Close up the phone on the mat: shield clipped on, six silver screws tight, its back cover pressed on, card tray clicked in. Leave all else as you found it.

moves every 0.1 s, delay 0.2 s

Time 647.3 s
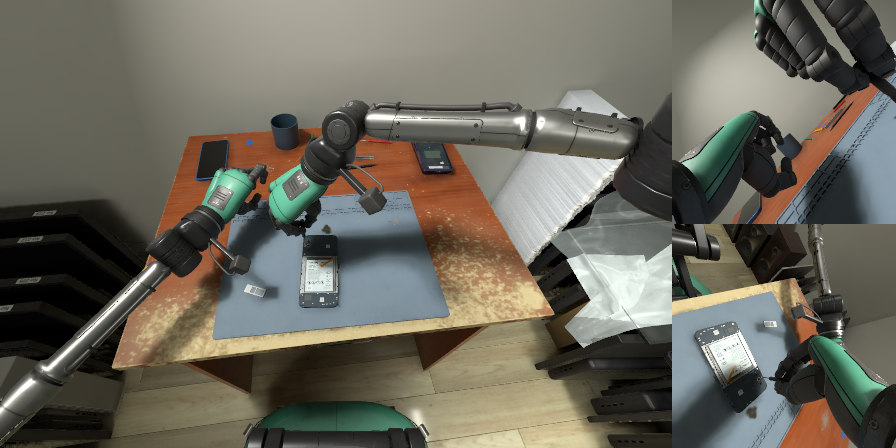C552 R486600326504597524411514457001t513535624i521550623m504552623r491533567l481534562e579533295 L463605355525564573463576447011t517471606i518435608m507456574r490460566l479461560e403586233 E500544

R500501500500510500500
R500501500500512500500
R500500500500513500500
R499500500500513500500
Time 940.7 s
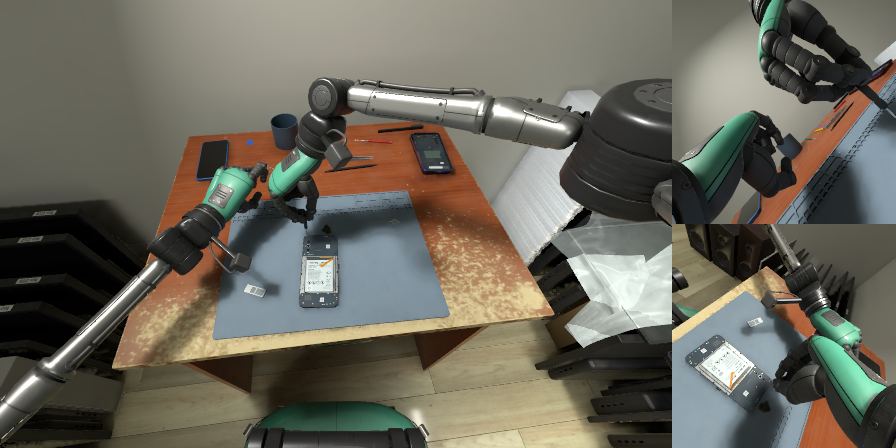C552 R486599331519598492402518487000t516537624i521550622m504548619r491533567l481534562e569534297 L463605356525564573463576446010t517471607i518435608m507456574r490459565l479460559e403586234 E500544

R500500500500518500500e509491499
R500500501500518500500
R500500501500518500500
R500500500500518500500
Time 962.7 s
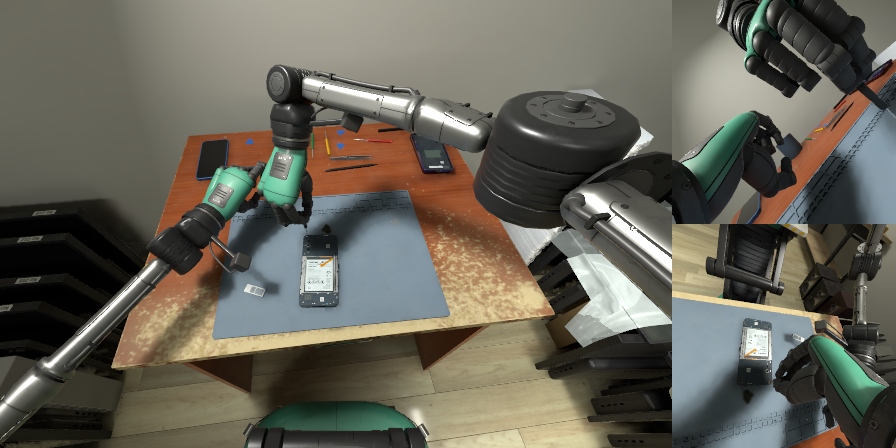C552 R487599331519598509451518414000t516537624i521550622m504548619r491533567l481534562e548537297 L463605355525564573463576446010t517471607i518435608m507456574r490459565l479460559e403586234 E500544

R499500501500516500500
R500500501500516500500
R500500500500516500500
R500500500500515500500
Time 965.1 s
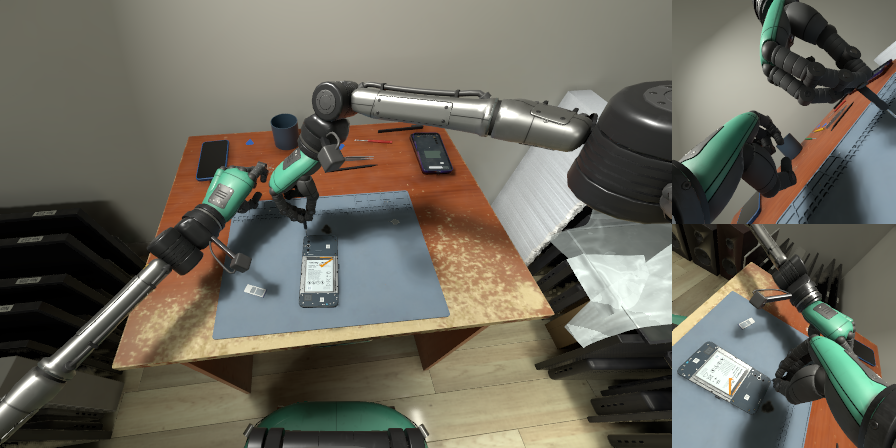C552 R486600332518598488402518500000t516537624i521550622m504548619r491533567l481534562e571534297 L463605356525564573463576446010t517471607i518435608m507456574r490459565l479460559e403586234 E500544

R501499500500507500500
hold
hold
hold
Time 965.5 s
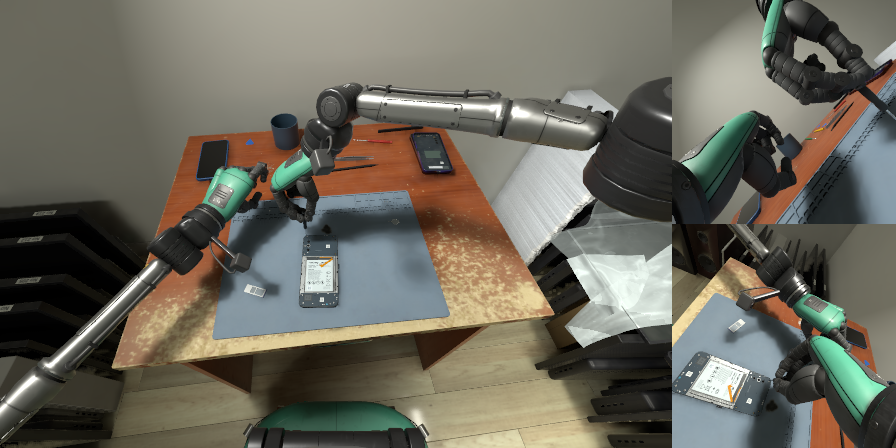C552 R486600332516598486402518511000t516537624i521550622m504548619r491533567l481534562e573533296 L463605356525564573463576446010t517471607i518435608m507456574r490459565l479460559e403586234 E500544

hold
hold
hold
hold
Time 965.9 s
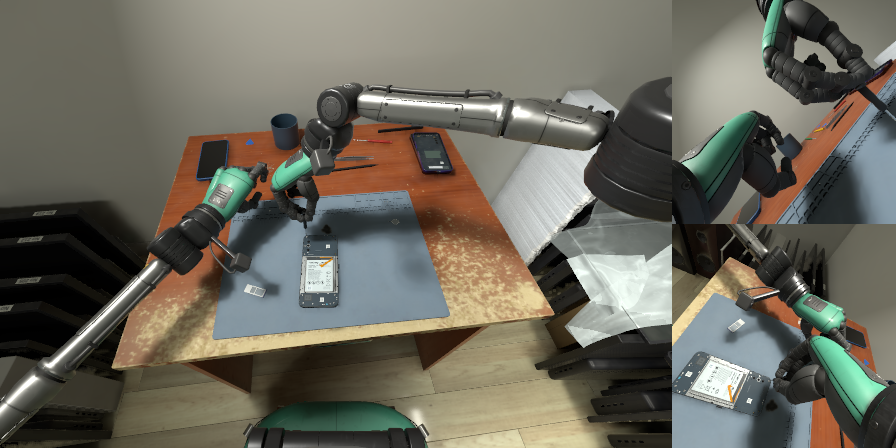C552 R486600332516598486402518511000t516537624i521550622m504548619r491533567l481534562e573533296 L463605355525564573463576446010t517471607i518435608m507456574r490459565l479460559e403586234 E500544

hold
hold
hold
hold
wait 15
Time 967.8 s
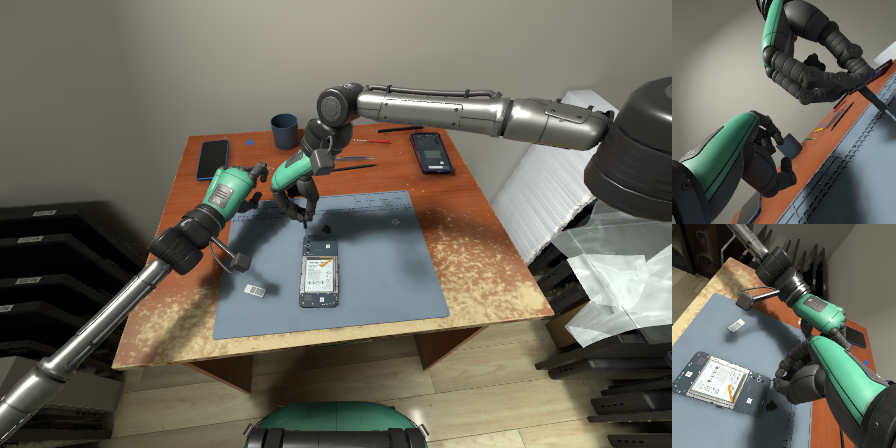C552 R486600332516598486402518511000t516537624i521550622m504548619r491533567l481534562e573533296 L463605356525564573463576446010t517471607i518435608m507456574r490459565l479460559e403586234 E500544

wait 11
R500499500500501500500
R501497499
R501497499500497501500
R501497499500492501500
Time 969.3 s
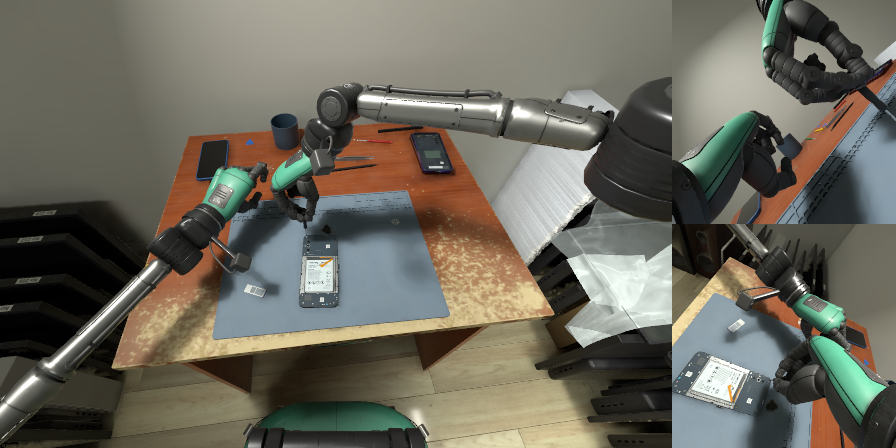C552 R486599332516598486402518512000t516537624i521550622m504548619r491533567l481534562e573533296 L463605356525564573463576446010t517471607i518435608m507456574r490459565l479460559e403586234 E500544

R500499499500483500500
R500499499500473500500e483504503
R499500498500461500500
R500500499500453500500
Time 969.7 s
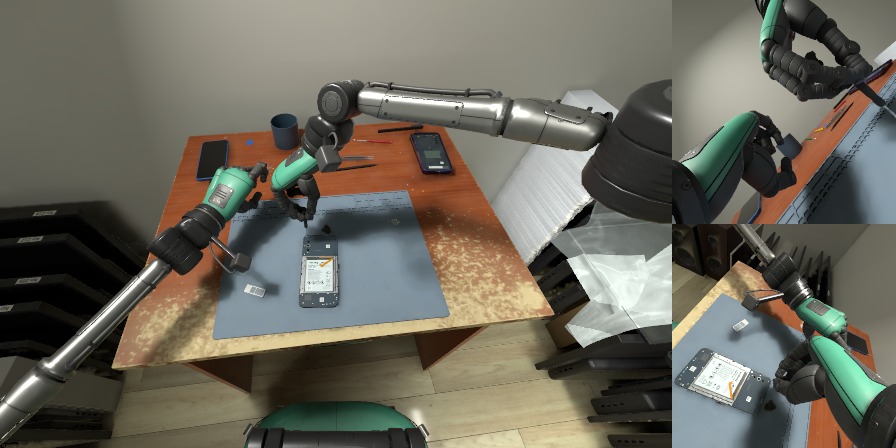C552 R487599332518598489402517496000t516537624i521550622m504548619r491533567l481534562e570534297 L463605356525564573463576446010t517471607i518435608m507456574r490459565l479460559e403586234 E500544

R500500498500449500500
R501499498500448501500e458500501
R501500498500448501500
R501499499501449500500
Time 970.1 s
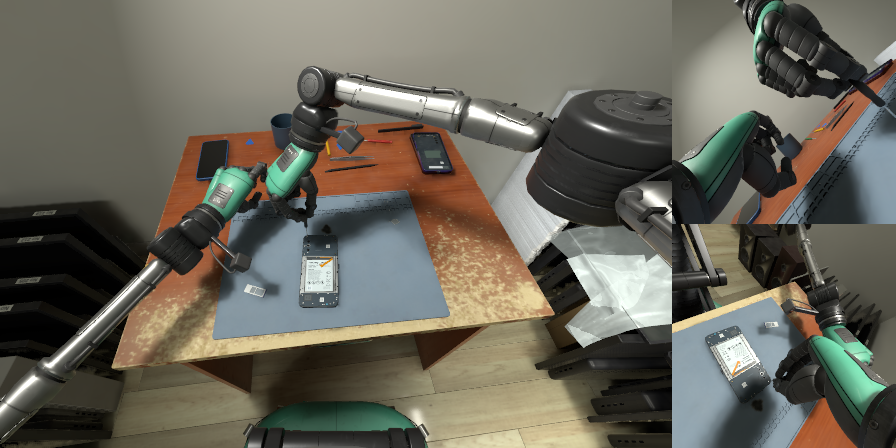C552 R487599332520598501424517438000t516537624i521550622m504548619r491533567l481534562e555537298 L463605356525564573463576446010t517471607i518435608m507456574r490459565l479460559e403586234 E500544

R501500499501456500500
R501500500501466500500
R501501500500482500500
R501501500500496499500
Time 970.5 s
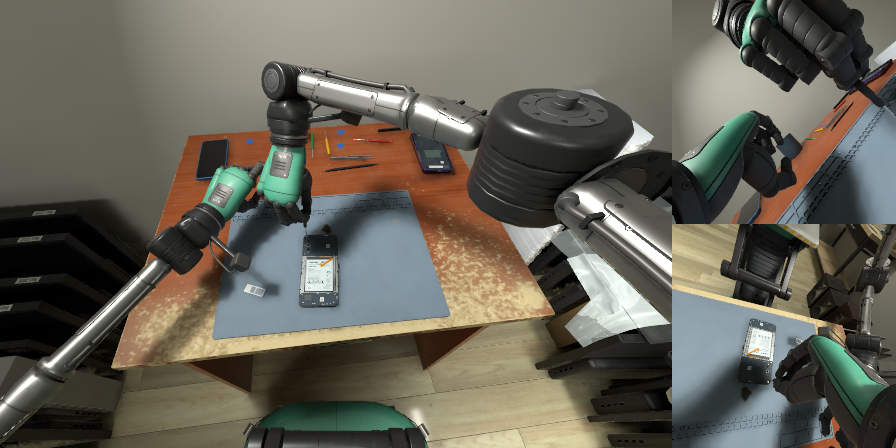C552 R487598332514598513477516404000t516537624i521550622m504548619r491533567l481534562e542536296 L463605355525564573463576446010t517471607i518435608m507456574r490459565l479460559e403586233 E500544

R501501500500504499500
R500501500500507500500e503497501
R500501500500505500500
hold
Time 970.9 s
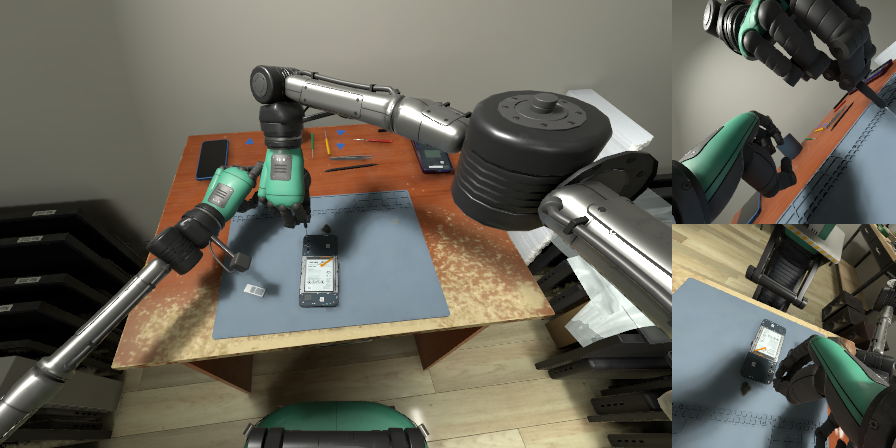C552 R487599332514598514484516403000t516537624i521550622m504548619r491533567l481534562e541536296 L463605355525564573463576446010t517471607i518435608m507456574r490459565l479460559e403586234 E500544

hold
R500499500
hold
hold
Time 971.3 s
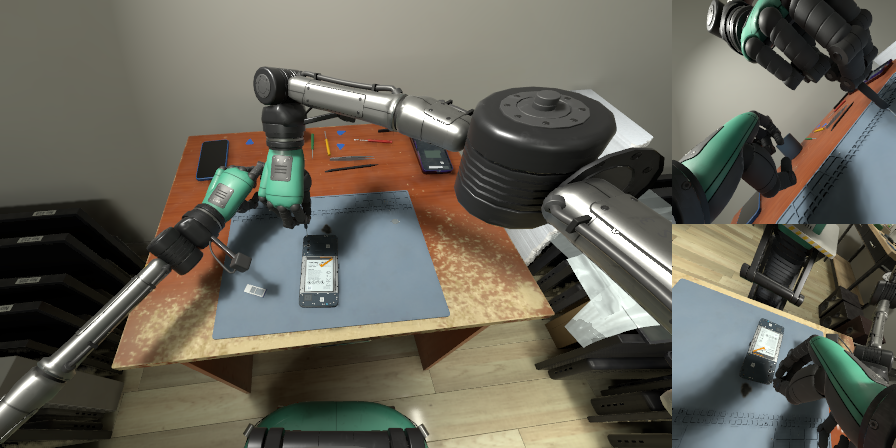C552 R487599332515598514480516403000t516537624i521550622m504548619r491533567l481534562e542535296 L463605356525564573463576446010t517471607i518435608m507456574r490459565l479460559e403586234 E500544

hold
R500500500500502500500
R499500500500504500500
hold
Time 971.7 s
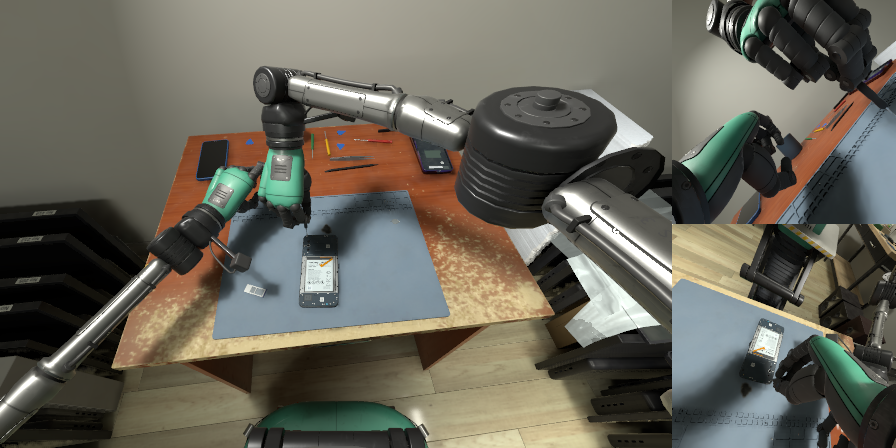C552 R487599332515598514480517403000t516537624i521550622m504548619r491533567l481534562e542535296 L463605355525564573463576446010t517471607i518435608m507456574r490459565l479460559e403586234 E500544

hold
hold
hold
R501501500
hold
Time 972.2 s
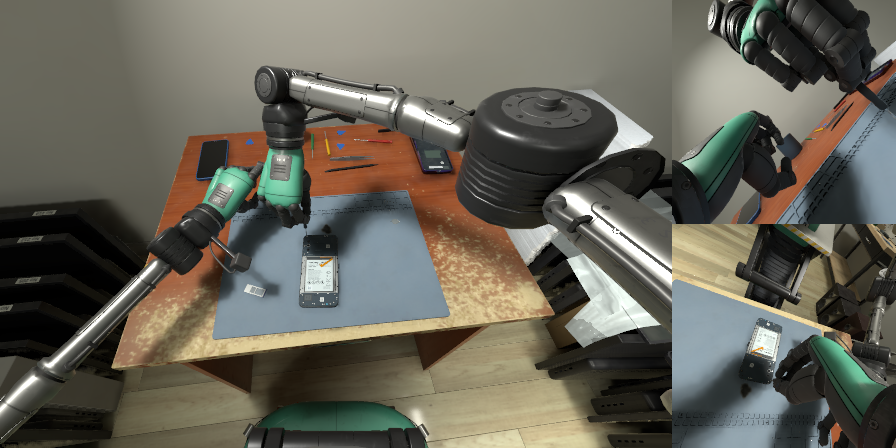C552 R487599332515598513477516404000t516537624i521550622m504548619r491533567l481534562e542536296 L463605355525564573463576446010t517471607i518435608m507456574r490459565l479460559e403586234 E500544

hold
hold
hold
hold
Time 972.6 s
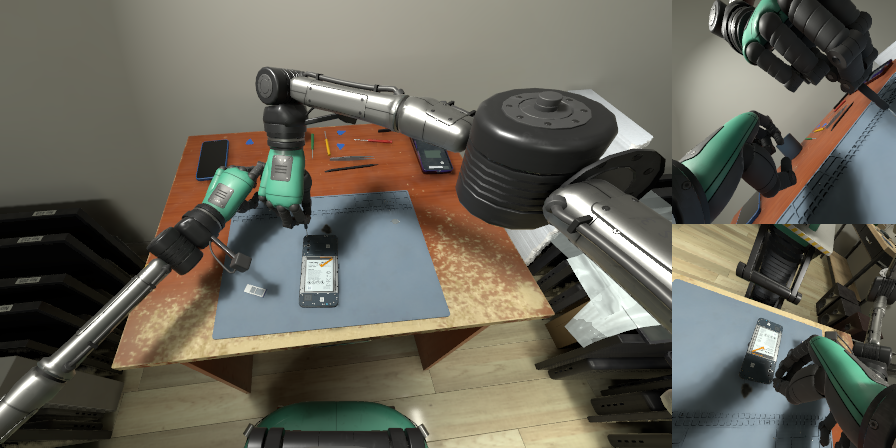C552 R487599332515598513477516404000t516537624i521550622m504548619r491533567l481534562e542536296 L463605355525564573463576446010t517471607i518435608m507456574r490459565l479460559e403586234 E500544

hold
R500499499
R500498499
R500498500500501500500
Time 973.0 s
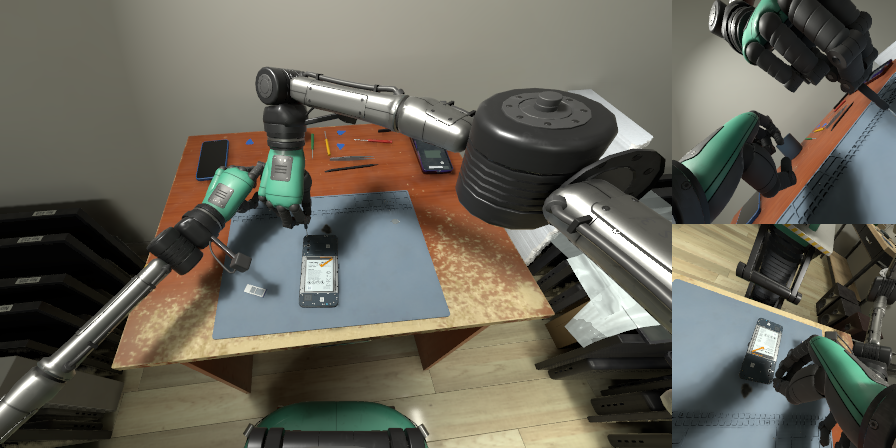C552 R487599332515598513477516404000t516537624i521550622m504548619r491533567l481534562e542536297 L463605355525564573463576446010t517471607i518435608m507456574r490459565l479460559e403586234 E500544

R499499500500502500500
R499500500500503500500
R500500500500504500500
hold
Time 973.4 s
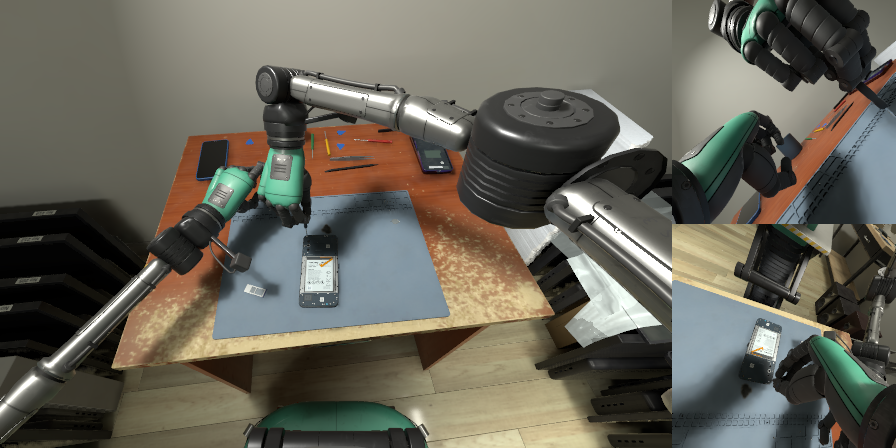C552 R487599332515598513475516405000t516537624i521550622m504548619r491533567l481534562e542536297 L463605355525564573463576446010t517471607i518435608m507456574r490459565l479460559e403586234 E500544

hold
hold
R500500500500502500500
R500500500500504500500
hold
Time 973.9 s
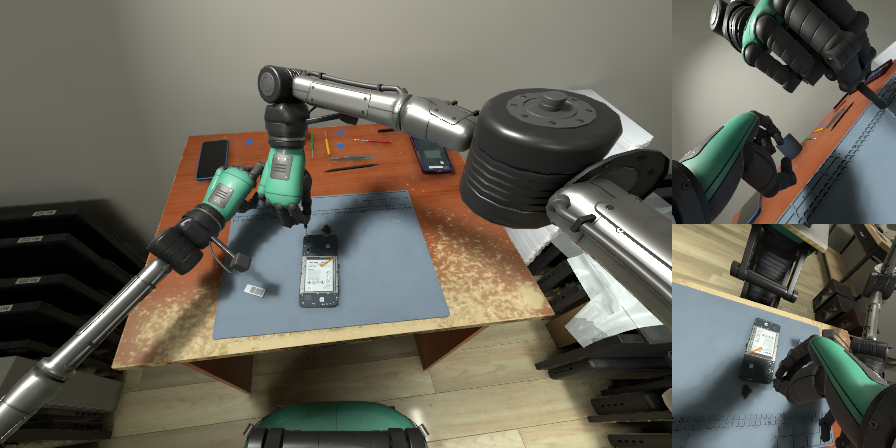C552 R487599332516598512472516405000t516537624i521550622m504548619r491533567l481534562e543536297 L463605355525564573463576446010t517471607i518435608m507456574r490459565l479460559e403586234 E500544

hold
R500499500500502500500
R500499500500504500500
R500500500
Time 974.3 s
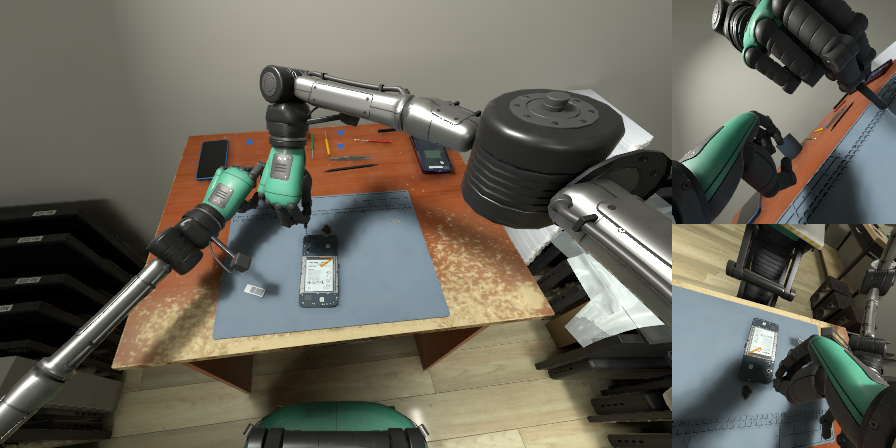C552 R487599332516598512469516407000t516537624i521550622m504548619r491533567l481534562e544536297 L463605355525564573463576446010t517471607i518435608m507456574r490459565l479460559e403586234 E500544

hold
hold
hold
hold
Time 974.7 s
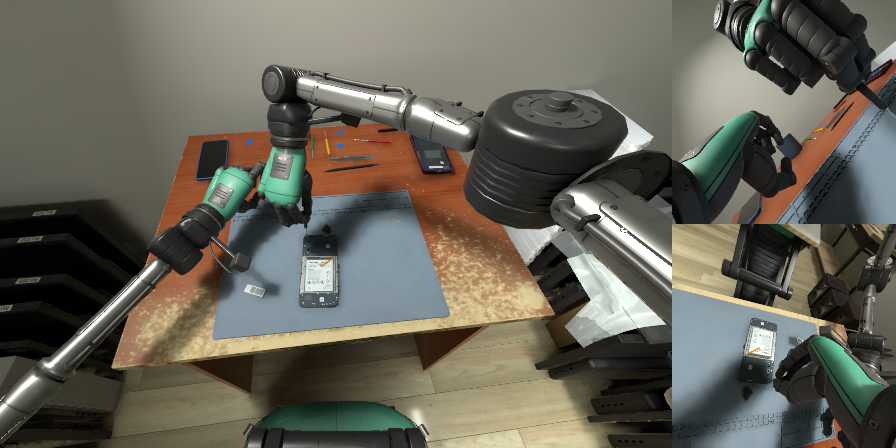C552 R487599332516598511466516407000t516537624i521550622m504548619r491533567l481534562e544536297 L463605355525564573463576446010t517471607i518435608m507456574r490459565l479460559e403586234 E500544

R500499500500502500500
R500499500500504500500
hold
hold
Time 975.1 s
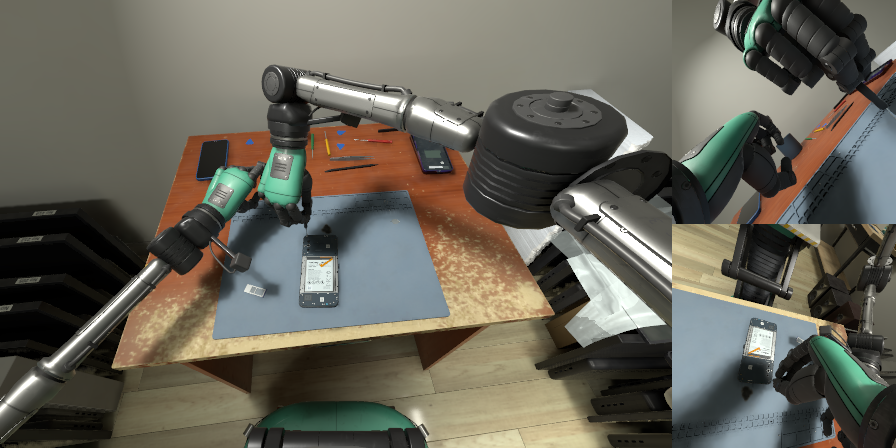C552 R487599332517598511464516408000t516537624i521550622m504548619r491533567l481534562e545536297 L463605355525564573463576446010t517471607i518435608m507456574r490459565l479460559e403586234 E500544

R499500499500502500500
R500500499500504500500
R500500500
hold
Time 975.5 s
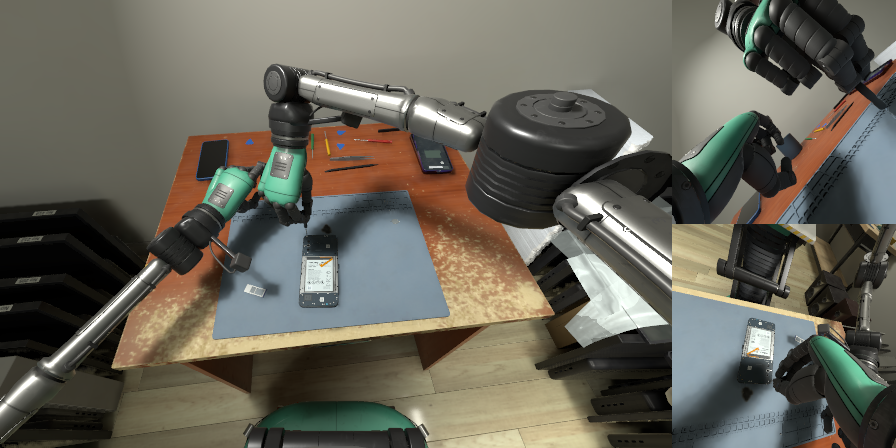C552 R487599332517598510461516409000t516537624i521550622m504548619r491533567l481534562e546536297 L463605355525564573463576446010t517471607i518435608m507456574r490459565l479460559e403586234 E500544

hold
hold
hold
R500500499
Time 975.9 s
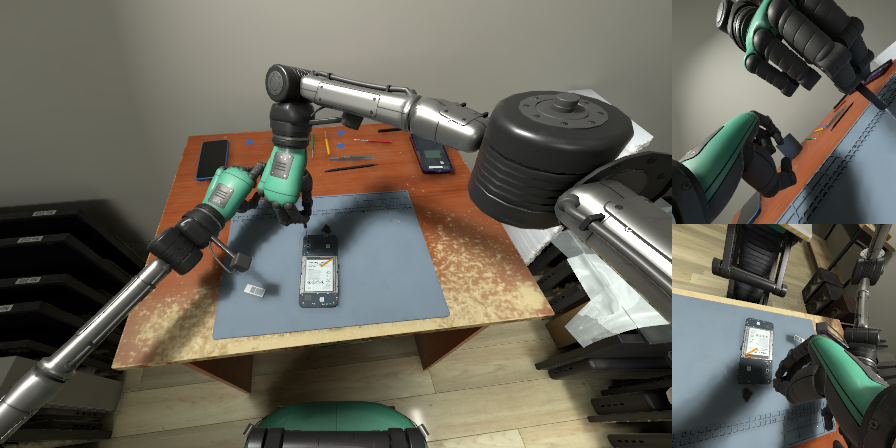C552 R487599332517598510459516410000t516537624i521550622m504548619r491533567l481534562e546536297 L463605355525564573463576446010t517471607i518435608m507456574r490459565l479460559e403586234 E500544

hold
hold
hold
R501501500
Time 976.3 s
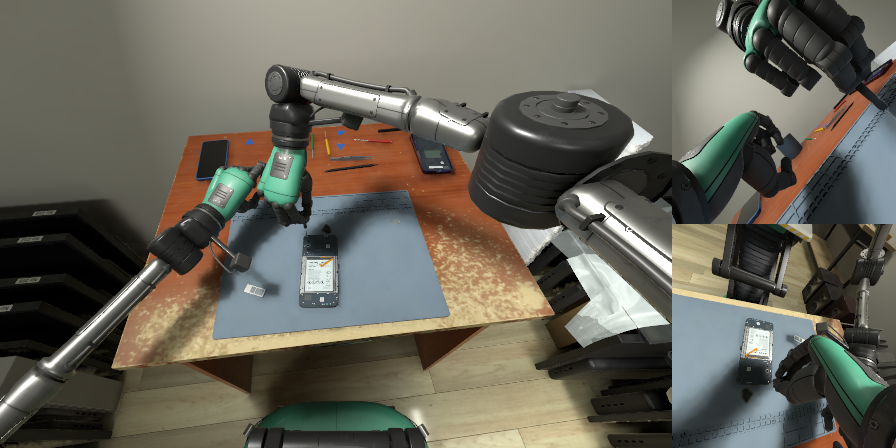C552 R487599332517598510460516410000t516537624i521550622m504548619r491533567l481534562e546536297 L463605355525564573463576446010t517471607i518435608m507456574r490459565l479460559e403586234 E500544

hold
hold
R500501500500501500500
R500501500500504500500
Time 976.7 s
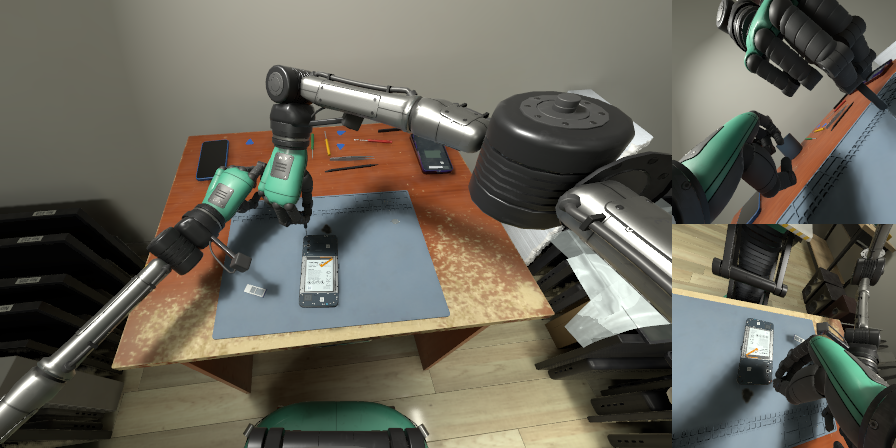C552 R487599332517598510459516410000t516537624i521550622m504548619r491533567l481534562e546537297 L463605355525564573463576446010t517471607i518435608m507456574r490459565l479460559e403586234 E500544

R500501500500508500500
R500501500500511500500
R500500500500514500500
R500500501500516500500
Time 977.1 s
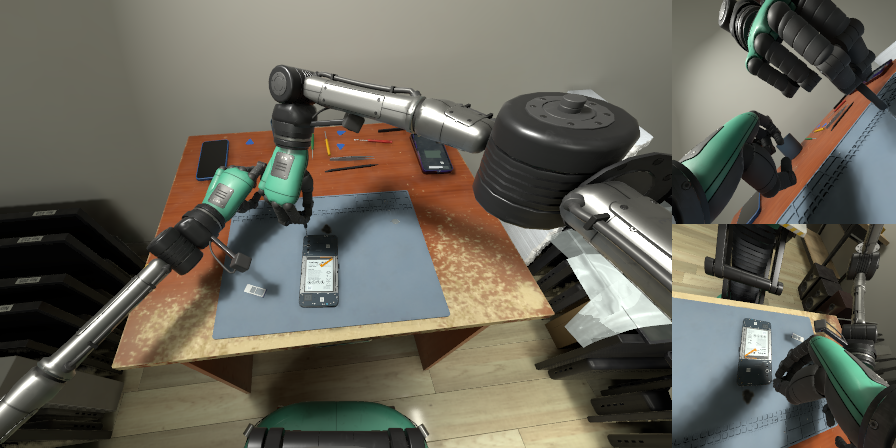C552 R487599332518598509451517414000t516537624i521550622m504548619r491533567l481534562e548537297 L463605356525564573463576446010t517471607i518435608m507456574r490459565l479460559e403586234 E500544

R500501500500516500500e513498502
R500501500500515500500
R500500500500515500500
R500500500500516500500
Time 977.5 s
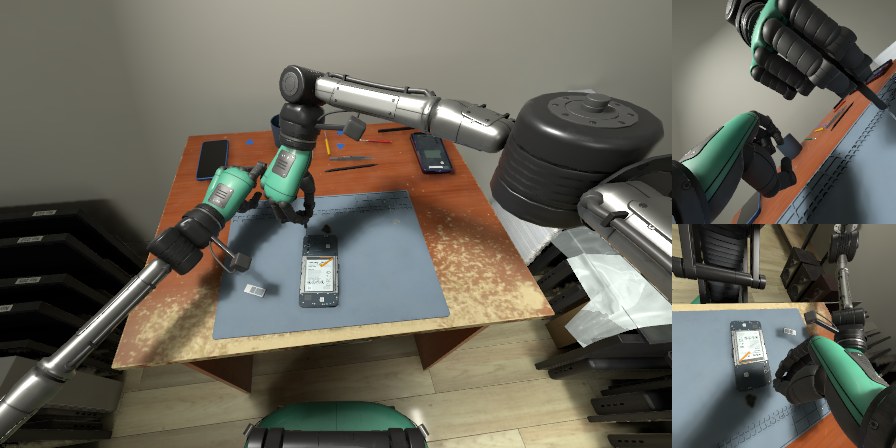C552 R487599332520598505434517427000t516537624i521550622m504548619r491533567l481534562e553536298 L463605355525564573463576446010t517471607i518435608m507456574r490459565l479460559e403586234 E500544

R499500500500516500500
R500500501500516500500
R500500501500515500500
R500500501500515500500
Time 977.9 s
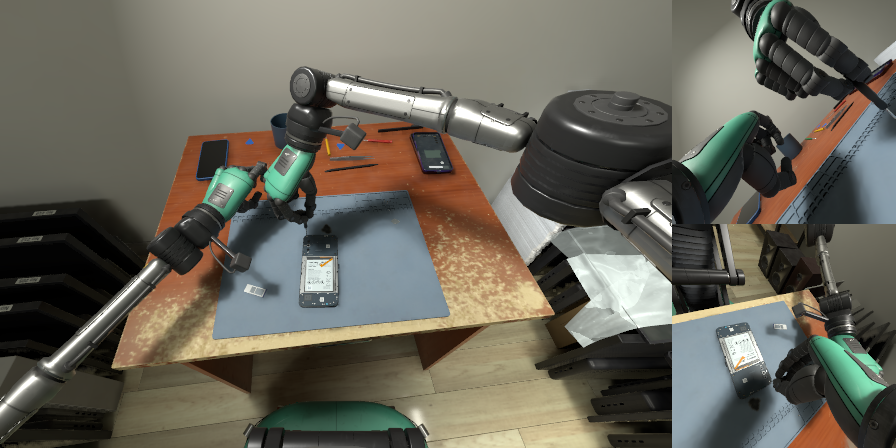C552 R487599332521598500420517443000t516537624i521550622m504548619r491533567l481534562e558537298 L463605355525564573463576446010t517471607i518435608m507456574r490459565l479460559e403586234 E500544

R499500500500515500500
R500500500500513500500
R500500500500510500500e508496500
R500500500500506500500
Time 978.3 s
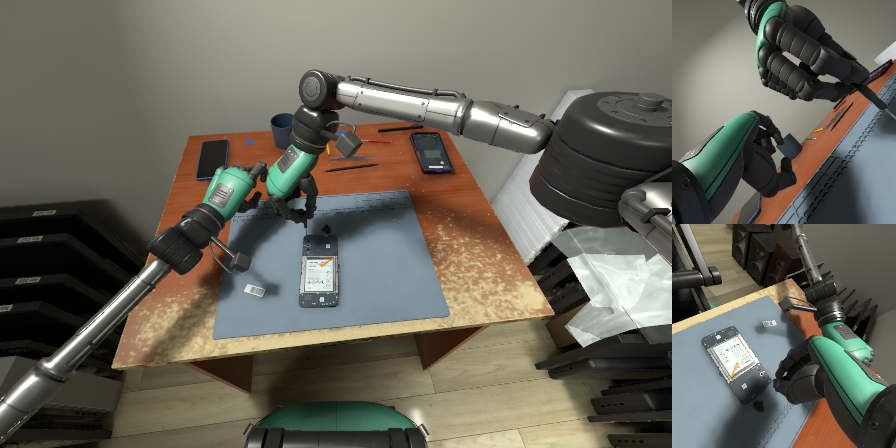C552 R487599332520598496410517460000t516537624i521550622m504548619r491533567l481534562e563537298 L463605355525564573463576446010t517471607i518435608m507456574r490459565l479460559e403586234 E500544

hold
hold
hold
R501500500500504500500
R500500500500509500500
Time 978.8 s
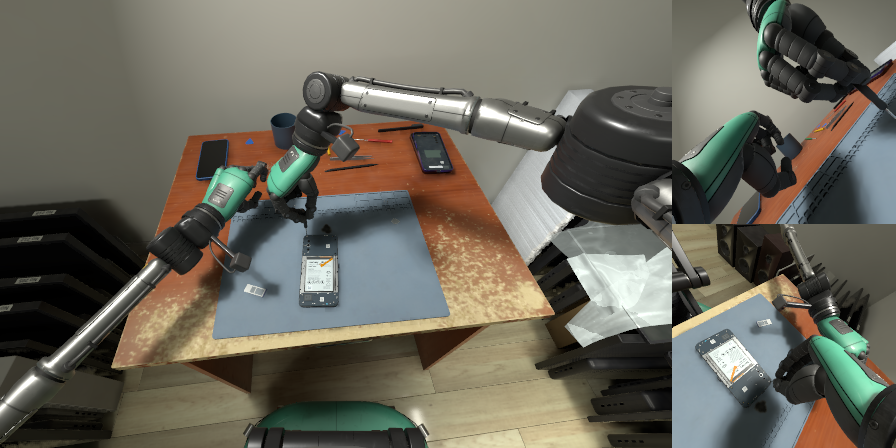C552 R487599332520598495408517465000t516537624i521550622m504548619r491533567l481534562e564536298 L463605355525564573463576446010t517471607i518435608m507456574r490459565l479460559e403586234 E500544

R500500501500514500500
R500500500500517500500
R501500501500518500500
R500500501500518500500
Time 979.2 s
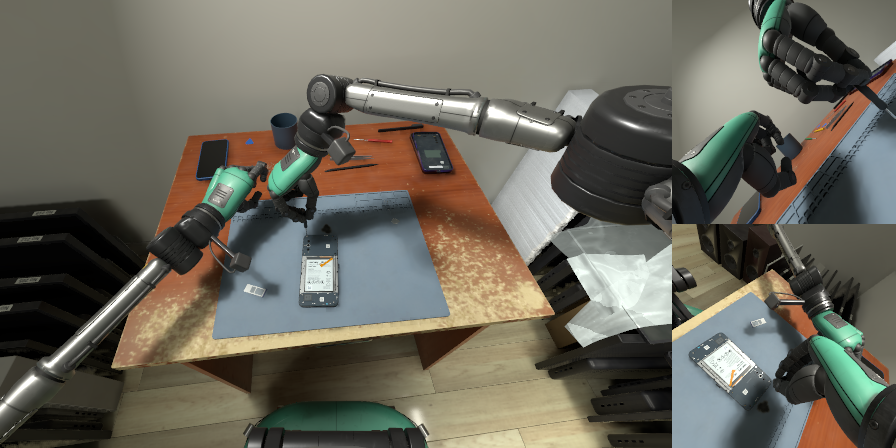C552 R487599332519598492403517481000t516537624i521550622m504548619r491533567l481534562e568535297 L463605355525564573463576446010t517471607i518435608m507456574r490459565l479460559e403586234 E500544

R500500501500518500500e511493498
R500500500500518500500
R501500500500518500500
R500500500500518500500
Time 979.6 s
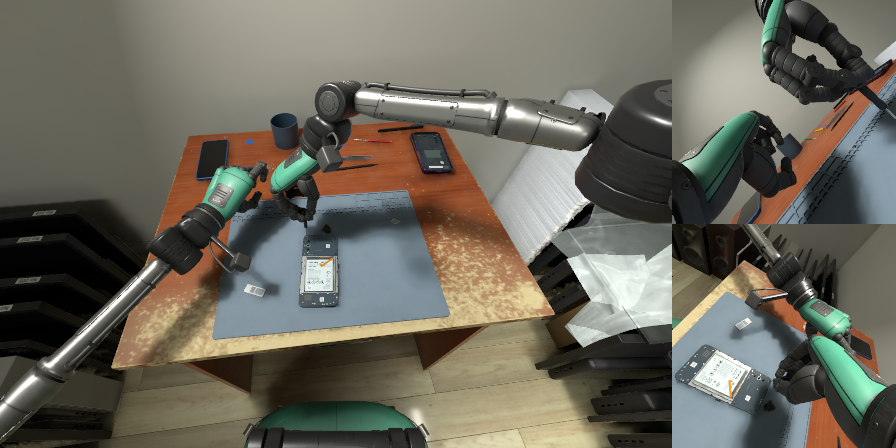C552 R486599332517598487402518506000t516537624i521550622m504548619r491533567l481534562e572533296 L463605355525564573463576446010t517471607i518435608m507456574r490459565l479460559e403586234 E500544

R500500500500519500500
R500500500500519500500
R500500500500518500500e506489499
R501500501500518500500
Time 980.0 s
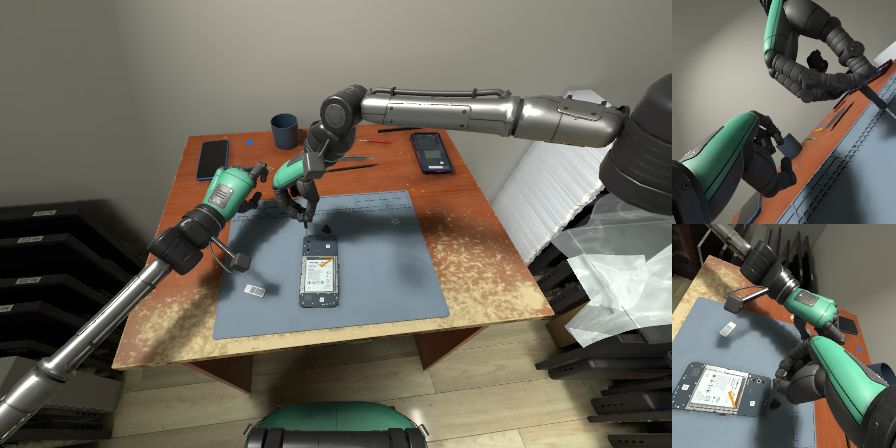C552 R486600332513598483407517531000t516537624i521550622m504548619r491533567l481534562e576531296 L463605356525564573463576446010t517471607i518435608m507456574r490459565l479460559e403586234 E500544

R501500501500518500500
R500500500500518500500
R500500500500518500500
R500500500500519500500e499489500
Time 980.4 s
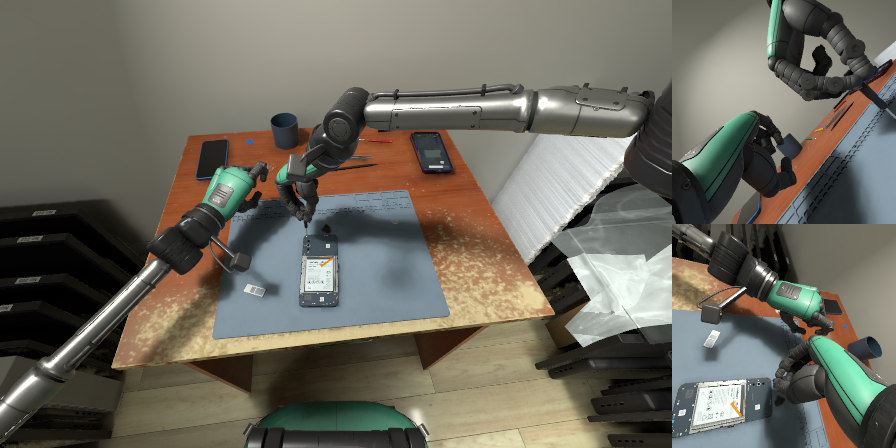C552 R486599332508598481417517554000t516537624i521550622m504548619r491533567l481534562e577526295 L463605355525564573463576446010t517471607i518435608m507456574r490459565l479460559e403586234 E500544

R501500500500519500500
R501500500500518500500
R501500500500515500500
R500500500500512500500
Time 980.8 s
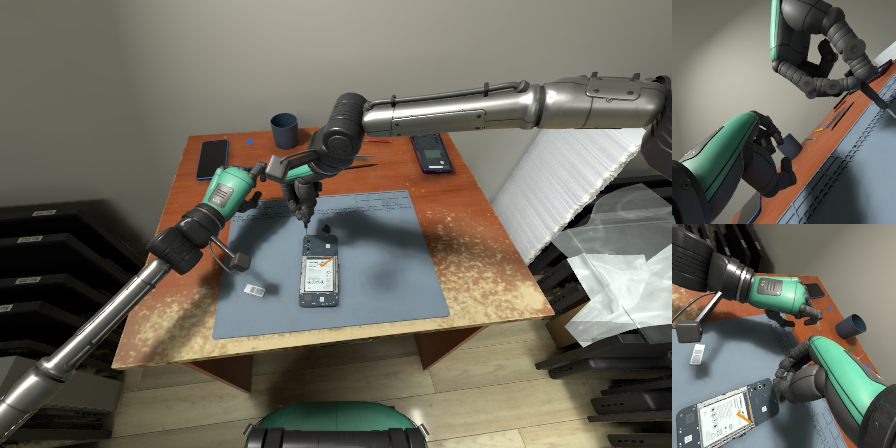C552 R487599332503598479434517573000t516537624i521550622m504548619r491533567l481534562e577523295 L463605355525564573463576446010t517471607i518435608m507456574r490459565l479460559e403586234 E500544

R500500500500507500500
hold
hold
R500500500500504499500
